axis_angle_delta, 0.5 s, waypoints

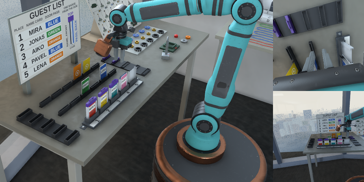R 532 63 878, -1 1 -100, -100 9 1, 24. Camera -102 1331 1666, 32 -76 -57, -91 -42 6

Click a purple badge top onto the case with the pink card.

position: 7.4 -10.9 -4.3; rotation: -0.88 -0.48 0.06 0.5
